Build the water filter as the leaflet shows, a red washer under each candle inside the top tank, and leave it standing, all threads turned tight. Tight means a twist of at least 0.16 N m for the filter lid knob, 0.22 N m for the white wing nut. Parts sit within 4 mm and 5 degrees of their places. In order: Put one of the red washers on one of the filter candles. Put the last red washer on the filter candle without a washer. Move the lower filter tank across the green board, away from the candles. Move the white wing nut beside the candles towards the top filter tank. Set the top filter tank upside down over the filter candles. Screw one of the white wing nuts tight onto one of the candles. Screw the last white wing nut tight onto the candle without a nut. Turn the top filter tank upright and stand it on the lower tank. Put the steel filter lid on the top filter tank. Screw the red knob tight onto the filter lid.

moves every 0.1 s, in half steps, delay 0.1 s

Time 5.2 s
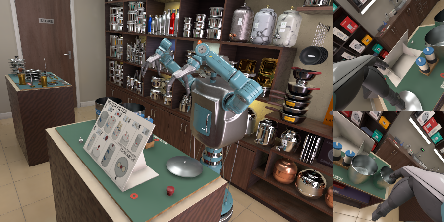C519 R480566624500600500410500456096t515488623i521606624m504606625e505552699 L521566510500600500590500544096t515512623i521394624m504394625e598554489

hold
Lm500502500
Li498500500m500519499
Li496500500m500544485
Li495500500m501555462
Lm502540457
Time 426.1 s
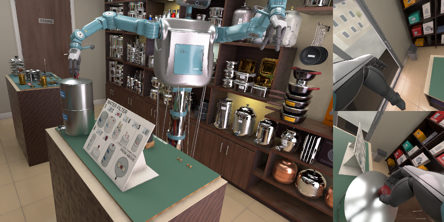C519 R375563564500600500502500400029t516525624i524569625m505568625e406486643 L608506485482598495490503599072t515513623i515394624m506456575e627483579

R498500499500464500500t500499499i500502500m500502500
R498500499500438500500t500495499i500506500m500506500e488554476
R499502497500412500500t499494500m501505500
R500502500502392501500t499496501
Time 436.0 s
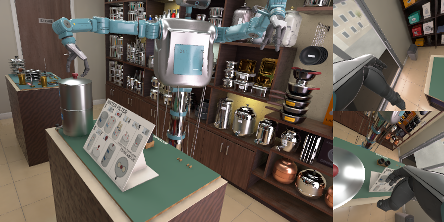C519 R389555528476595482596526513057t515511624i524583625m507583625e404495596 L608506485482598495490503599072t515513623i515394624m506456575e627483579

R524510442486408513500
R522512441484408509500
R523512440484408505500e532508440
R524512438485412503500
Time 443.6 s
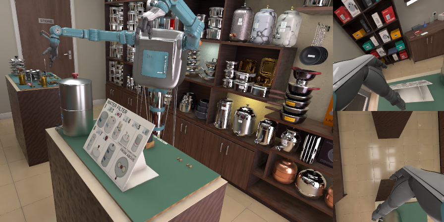C519 R295561642488561421502579561071t515488623i515605624m506544574e359514708 L475506519476597510546503589072t515512623i515394624m506456575e541491585

R500546500e498548499 L500544500e502546496
R500548500e498548499 L500550500e506548494
R500548500e500546500 L500550500e506548494
R500548500e498546499 L500548500e504548493
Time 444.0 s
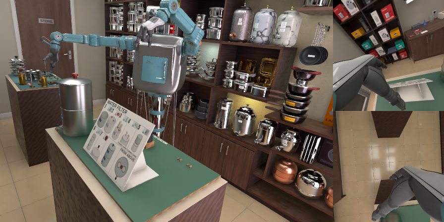C519 R295571642488561421502579561071t515488623i515605624m506544574e359524708 L475516519476597510547503588072t515512623i515394624m506456575e542501584

R500546500e498546499 L500546500e503548495
R500548500e498546499 L500546500e504548493
R500548500e498546499 L500548500e504548493
R500546500e498546499 L501548498e504548493
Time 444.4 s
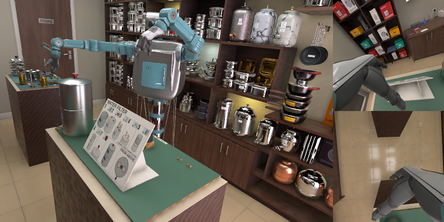C519 R295581642488561421502579561071t515488623i515605624m506544574e358534708 L475526519476597510547503588072t515512623i515394624m506456575e543511582

R500544500e498544499 L500544500e504546493
R500544500e498544499 L500544500e504546493
R500548500e500544500 L500548500e506550492
R500550500e498544499 L500550500e505550491
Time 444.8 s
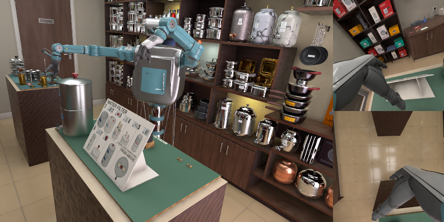C519 R295591642488561421502579561071t515488623i515605624m506544574e358543708 L475536519476597510547503588072t515512623i515394624m506456575e544521581

R500546500e498544499 L500548500e505548491
R500546500e498542499 L500548500e506548489
R500546500e498540499 L500546500e505546491
R500542500e498538499 L500542500e505544491
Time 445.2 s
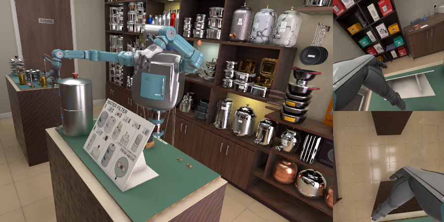C519 R295601642488561421502579561071t515488623i515605624m506544574e358553708 L475546519476597510547503588072t515512623i515394624m506456575e546532579

R500542500e498538499 L500542500e505544491
R500542500e498536499 L500542500e506544489
R500540500e500534500 L500540500e505542491
R500538500e500532500 L500538500e505540491
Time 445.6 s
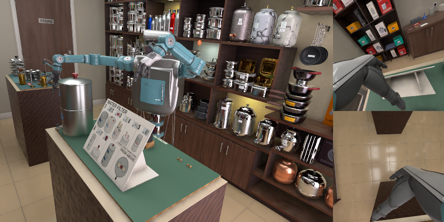C519 R295610642488561421502579561071t515488623i515605624m506544574e358561708 L475555519476596510546503588072t515512623i515394624m506456575e547542577

R500538500e500530500 L500536500e505540491
R500534500e500526500 L500534500e505538491
R502530501e500522500 L502530501e505534491
R501528503e500520500 L502528501e505532491
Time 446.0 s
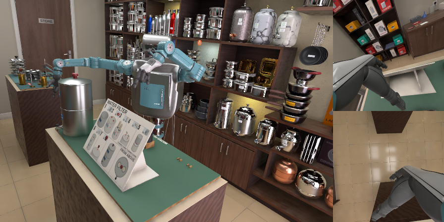C519 R295618642488560421502579561071t515488623i515605624m506544574e358567709 L475562519476596510546503588072t515512623i515394624m506456575e549550575

R499526502e501520498 L501524503e504528493
R500518500e501518498 L499518502e501524494
Le500514496
hold
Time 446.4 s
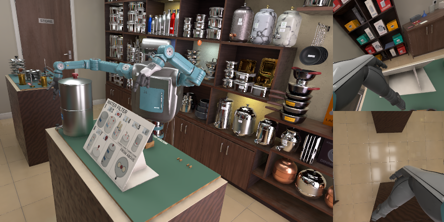C519 R295622642488561421502579561071t515488623i515605624m506544574e358571709 L475567519476597510546503589072t515512623i515394624m506456575e549556573

R499498502 L501496503
hold
hold
hold
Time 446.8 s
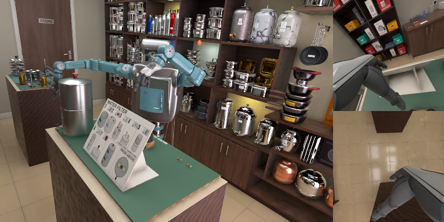C519 R295622642488560421502579561071t515488623i515605624m506544574e358571709 L475566519476596510547503588072t515512623i515394624m506456575e549557573

R510480490502498501500 L486502504
R524458476503492504500 L468504510501500503500
R541448456506474514500 L444512516503502506500
R556446441509456525500 L427518522508502511500
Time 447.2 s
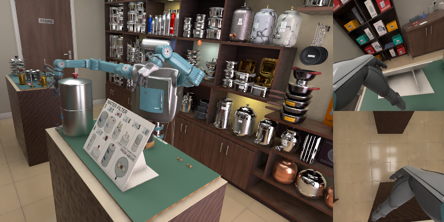C519 R298616639490561422497578562071t515488623i515605624m506544574e358571709 L470567521474596510547503588072t515512623i515394624m506456575e548557573

R561448437509444534500 L421520526510502515500
R558454438506440535500 L422522527509502516500
R554460441502438535500 L425522526509502516500
R553464440496438537500 L425522526509502516500
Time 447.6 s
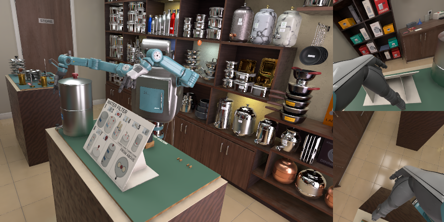C519 R311606626506566425454569556071t515488623i515605624m506544574e358570709 L453571526465592517548502588072t515512623i515394624m506456575e540560572

R550466440492438536500 L426522524509502516500
R550466440490440536500 L428522525509504516500
R548468439487440534500 L428522525509504516500
R548470439481438531500 L430522526509502516500
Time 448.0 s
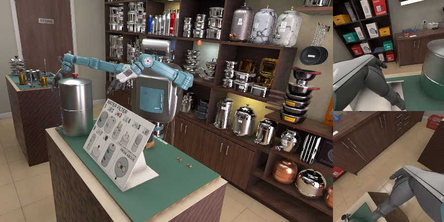C519 R323599613522566428419553524071t515488623i515605624m506544574e358570709 L437575532455586525550501587072t515512623i515394624m506456575e532564572

R548470439478438529500 L430520526509502516500
R548472439474440527500 L431522527509502516500
R548474439472440523500 L431522527509502516500
R546476439469438520500 L432522525510502515500
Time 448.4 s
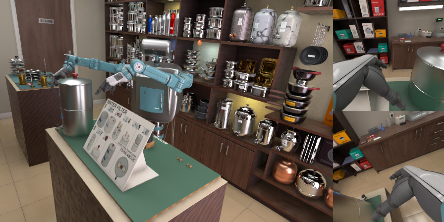C519 R334592600541561432409534476071t515488623i515605624m506544574e358571708 L422580538446578532551501586072t515512623i515394624m506456575e523568573

R544478438466440516500 L432522525510502515500
R544480438466440513500 L432524525510502515500
R544482438467442512500 L433522528509502516500
R544488438467446507500 L436522527509502514500e458510519
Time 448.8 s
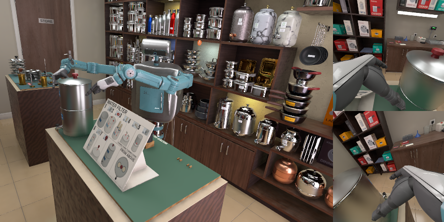C519 R345587588563551441427514433071t515488623i515605624m506544574e356578701 L407584544439569538553499585072t515512623i515394624m506456575e514573576

R541502445475460505500 L444520525506500510500e466498518
R532512456485476503500 L453514520503500506500e467494519
R520510475493488501500 L473506513e475496514
Le493498505
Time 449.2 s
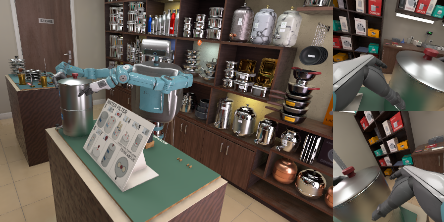C519 R353587577576544452446500416071t515488623i515605624m506544574e355589686 L396587549435563542553499585072t515512623i515394624m506456575e506574580

L500502500
hold
R500504500 L499502502
R500516496 L492512502
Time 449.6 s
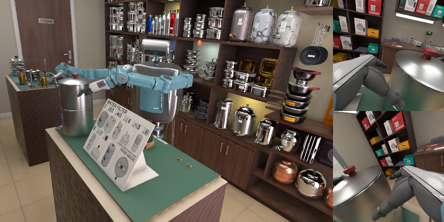C519 R353587577576544452447500415071t515488623i515605624m506544574e355590685 L396588549435563541553500585072t515512623i515394624m506456575e505573581

R501528489 L486524506e490502506
R508528486 L482526508e491500509
R516518488 L484520509e489498508
R518510492 L485510510
